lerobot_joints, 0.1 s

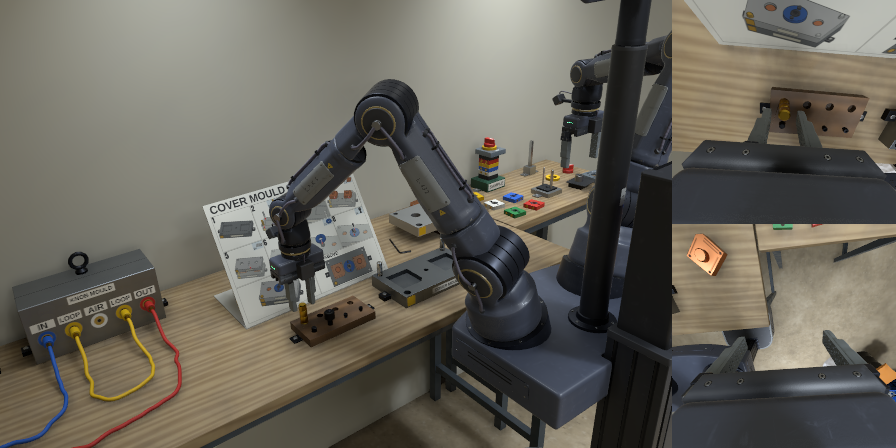R joints 25 -9 3 108 -19 74 -18, 298 -386 238, 0 0 -100, 0 -100 0, 110. L joints 13 22 -22 102 -11 47 -26, 387 436 76, -1 -1 -100, 1 -100 1, 36. Torso joints 526. Base. Camera -566 901 732, 78 -47 -41, -54 -84 -7
{"right_j1.pos": 24.9, "right_j2.pos": -9.1, "right_j3.pos": 2.9, "right_j4.pos": 108.3, "right_j5.pos": -18.8, "right_j6.pos": 73.9, "right_j7.pos": -17.9, "right_grip.pos": 100, "left_j1.pos": 13.4, "left_j2.pos": 21.7, "left_j3.pos": -22.3, "left_j4.pos": 102.1, "left_j5.pos": -11.3, "left_j6.pos": 47.4, "left_j7.pos": -25.9, "left_grip.pos": 32, "t1.pos": 526.1, "forward.pos": 0.0, "left.pos": 0.0, "turn_left.pos": 0.0}

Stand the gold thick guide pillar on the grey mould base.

{"right_j1.pos": 24.9, "right_j2.pos": -9.1, "right_j3.pos": 2.9, "right_j4.pos": 108.3, "right_j5.pos": -18.8, "right_j6.pos": 73.9, "right_j7.pos": -17.9, "right_grip.pos": 100, "left_j1.pos": 14.3, "left_j2.pos": 23.7, "left_j3.pos": -22.2, "left_j4.pos": 102.7, "left_j5.pos": -10.9, "left_j6.pos": 44.5, "left_j7.pos": -26.1, "left_grip.pos": 32, "t1.pos": 526.2, "forward.pos": 0.0, "left.pos": 0.2, "turn_left.pos": 0.0}
